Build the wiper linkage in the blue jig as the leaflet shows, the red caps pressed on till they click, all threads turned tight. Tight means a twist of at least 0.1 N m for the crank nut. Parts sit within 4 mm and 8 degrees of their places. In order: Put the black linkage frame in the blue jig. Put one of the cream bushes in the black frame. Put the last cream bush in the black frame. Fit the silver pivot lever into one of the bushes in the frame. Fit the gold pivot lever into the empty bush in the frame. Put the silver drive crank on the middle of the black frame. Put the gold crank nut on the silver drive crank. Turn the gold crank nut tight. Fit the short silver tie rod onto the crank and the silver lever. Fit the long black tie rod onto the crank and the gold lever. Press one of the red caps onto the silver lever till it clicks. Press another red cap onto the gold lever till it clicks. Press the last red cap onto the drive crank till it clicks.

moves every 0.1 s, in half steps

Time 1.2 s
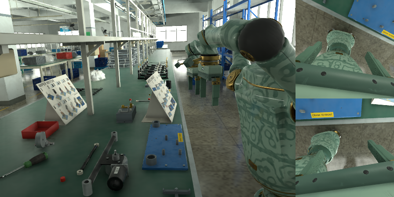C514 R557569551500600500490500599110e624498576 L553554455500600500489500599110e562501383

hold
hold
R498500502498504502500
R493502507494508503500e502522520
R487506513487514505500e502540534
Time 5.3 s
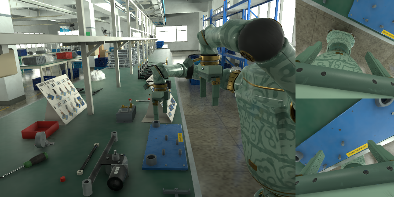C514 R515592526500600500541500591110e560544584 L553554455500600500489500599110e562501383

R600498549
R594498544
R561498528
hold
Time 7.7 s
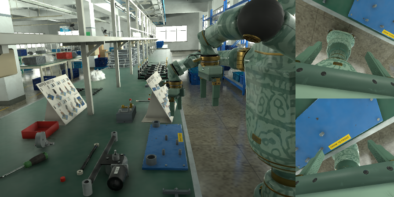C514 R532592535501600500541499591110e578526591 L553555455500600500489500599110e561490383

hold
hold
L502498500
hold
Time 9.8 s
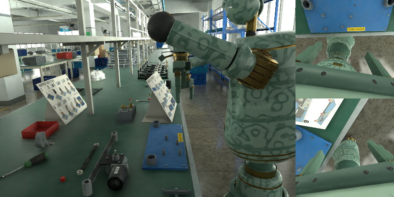C514 R552592589501600500577500564110e618526619 L535555508500600500534500594110e511490440

hold
hold
hold
hold
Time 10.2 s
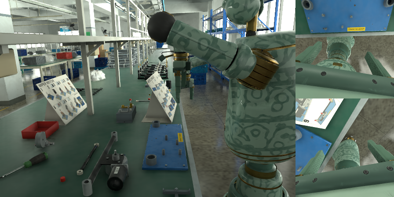C514 R552592589501600500576500564110e618526619 L535554507500600500534500594110e511490439

hold
hold
L463516472500500500460
L421532444500498500460
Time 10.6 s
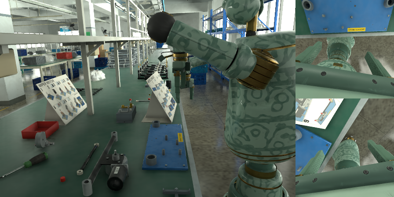C514 R552592589501600500576500564110e617526619 L532556506500600500534500594101e510491437

L403540428500498500460
L405540426500500500482
L409538430500500500500
L407538430498498500500
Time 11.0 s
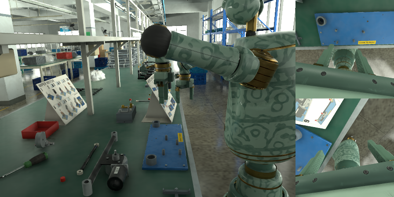C514 R552592589501600500576500564110e618526619 L512564490500600501533499594054e506501418

L405538430
L405540430
L407540430500498502500
L407538432
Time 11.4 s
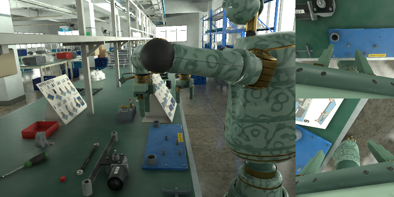C514 R552592589501600500576500564110e618526619 L492573476501600500532499595054e506510405

L405538432500498502500
L405538430
L407538430
L412534437498498502500
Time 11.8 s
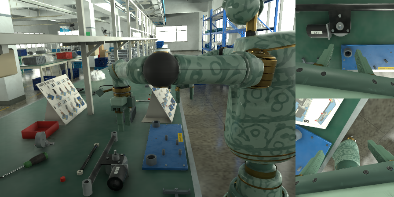C514 R552592589501600500576500564110e618526619 L472581461501600500531499595054e508518398

L444520460
L479506488500500502500
hold
hold
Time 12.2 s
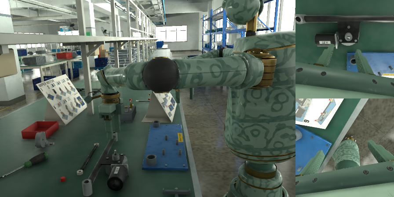C514 R552592589501600500576500564110e618526619 L464584455500600500530500595054e508521398

L500498500
hold
L500516504
L499548514
